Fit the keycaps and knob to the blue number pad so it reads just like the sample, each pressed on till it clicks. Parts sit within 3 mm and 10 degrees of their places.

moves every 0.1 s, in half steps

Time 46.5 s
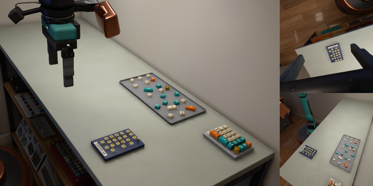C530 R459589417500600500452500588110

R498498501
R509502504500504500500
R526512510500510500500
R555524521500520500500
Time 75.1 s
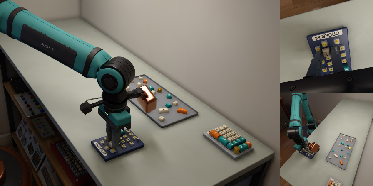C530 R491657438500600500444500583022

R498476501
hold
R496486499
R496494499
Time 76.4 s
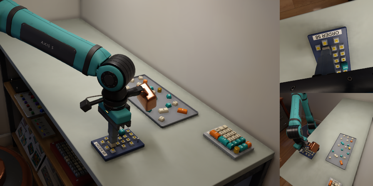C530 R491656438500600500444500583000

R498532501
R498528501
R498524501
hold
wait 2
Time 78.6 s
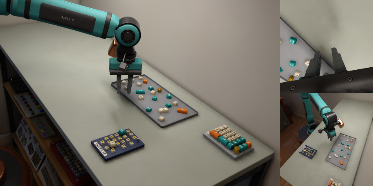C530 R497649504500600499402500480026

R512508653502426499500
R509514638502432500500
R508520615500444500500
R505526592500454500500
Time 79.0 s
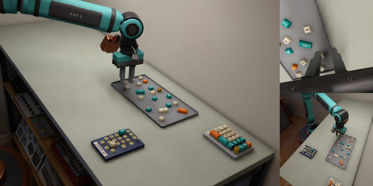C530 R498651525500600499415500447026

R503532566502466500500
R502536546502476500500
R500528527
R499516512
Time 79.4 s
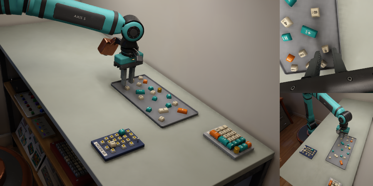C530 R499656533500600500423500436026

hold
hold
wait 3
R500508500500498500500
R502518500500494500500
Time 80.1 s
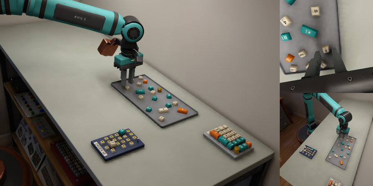C530 R499657533500600500423500436026

R502526500
R500528500
R498520500
R498512500
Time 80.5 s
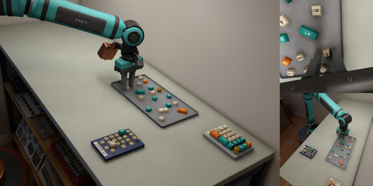C530 R499661533500600500425500434026

hold
R498502500500500500474
hold
hold
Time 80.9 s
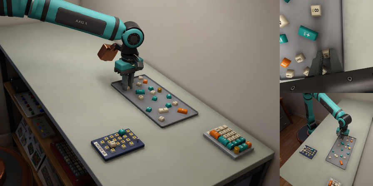C530 R499662533500600500425500434017

hold
R498496500
R498482500
R499466498500502498500
R496448481500512498500
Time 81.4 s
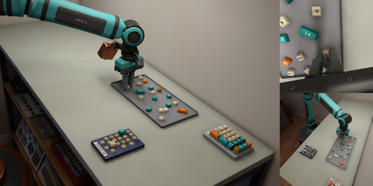C530 R499660533500600500425500434017

R494438455500524500500
R492438420500542500500
R493444390500558500500
R490458360498574500500
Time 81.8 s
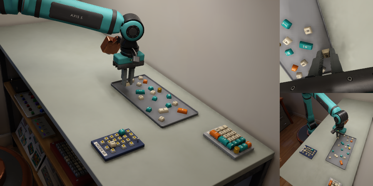C530 R499652523500600500414500449017

R490472342498584500500
R487484328498590500500
R486490324498592500500
R486494320498594500500
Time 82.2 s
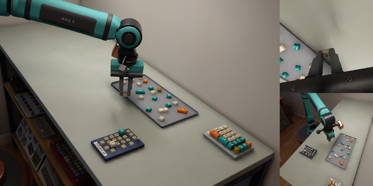C530 R497648494500600501400500500017

R486498320498594500500
R488500321498594500500
R488500323498594500500
R488502333498588500500
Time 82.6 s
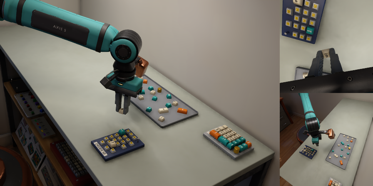C530 R496648466500600501413500549017

R488504347498580500500
R490506375498566500500
R491510397498554500500
R494512427498540500500
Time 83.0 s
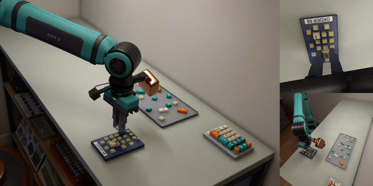C530 R495650446500600501436500577017

R495514450498526500500
R496510472498514500500
hold
hold
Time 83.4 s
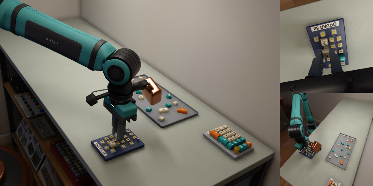C530 R495652441500600500443500582017

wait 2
R498508500
R498518500500502500500
R498524500
R500524500
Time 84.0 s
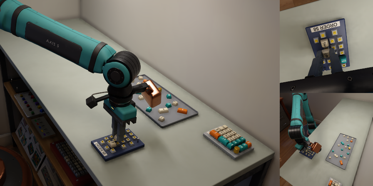C530 R495654441500600500444500583017

R498518501
R498512501
hold
hold
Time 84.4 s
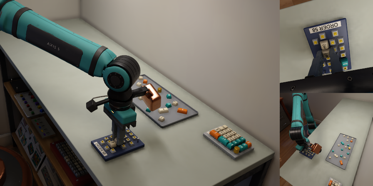C530 R495657441500600500444500583017

hold
hold
R498498501500500500510
R498498501500500500505
hold
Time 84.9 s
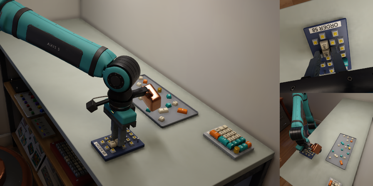C530 R495657441500600500444500583025

hold
R498490500
R498480500
R498476500
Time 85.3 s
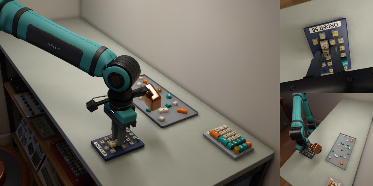C530 R495656441500600500444500583022

R498480501
hold
hold
hold
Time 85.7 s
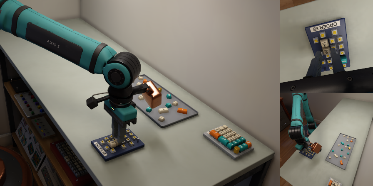C530 R495654441500600500444500583022

R498496500500498498478
hold
hold
R498496501500500500500
R498504501
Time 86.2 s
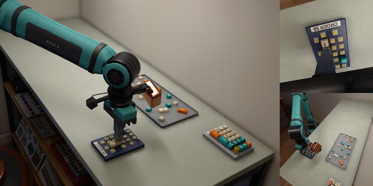C530 R495654441500600500443500582000

R498516501
R496526501
R496534501
R496530501
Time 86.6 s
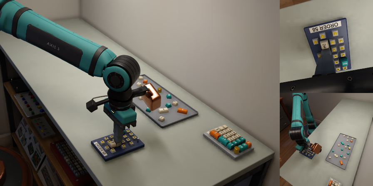C530 R495657441500600500443500582000

hold
hold
hold
R498496501
R497472503
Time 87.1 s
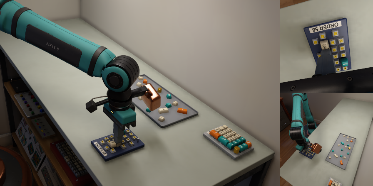C530 R495657441501600500443501582000

R499458520500490502500
R504450544500478500500
R509458578500460500500
R516468606500444500526
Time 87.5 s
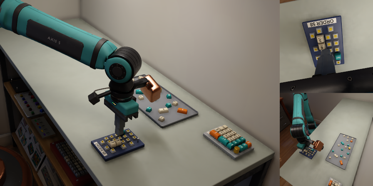C530 R495652445500600500438500579000

R520478636500430500500
R523484655500420500500
R525490666502414500500
R526494670502412500500
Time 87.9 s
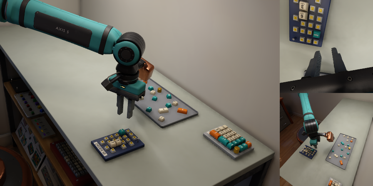C530 R499648468500600499411500546026

R528496673502410500500
R527498675502410500500
R527498675502410500500
R528500673502410500500
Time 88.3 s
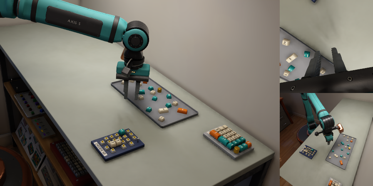C530 R504648495500600499400500498026

R528500673502410499500
R528502673502410499500
R525508664502416500500
R523512649500424500500
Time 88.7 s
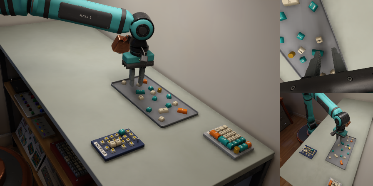C530 R508649522500600500412500452026

R518520623500436500500
R514526600500450500500
R510534570502464500500
R507538549502476500500
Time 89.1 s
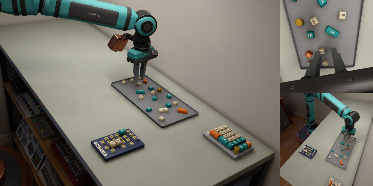C530 R511653539500600499431499427026

R504530528502486500500
hold
hold
R498498501
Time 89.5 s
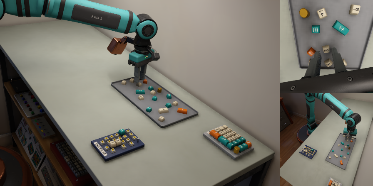C530 R511657543500600500436500423026

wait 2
R498508500500498498500
R498518500
R498526500
R498526500500498500500
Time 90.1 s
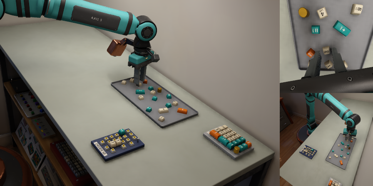C530 R511659543500600500437500423026

R500520500
R500512500
R498506500
R498500500500500500474
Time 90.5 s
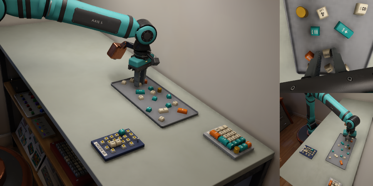C530 R512662543500600500437500422026

hold
hold
R498498501
R498496501
R498482501
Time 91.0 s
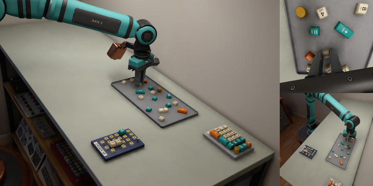C530 R512662543500600500437500422017

R497466497500502500500
R492448482500510500500
R487438460500520500500
R480438428500536500500
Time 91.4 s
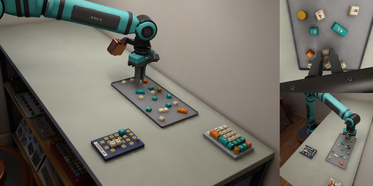C530 R511656541500600500434500425017

R476444402500548500500
R469458376498562500500
R465472358498570500500
R462482347498576500500
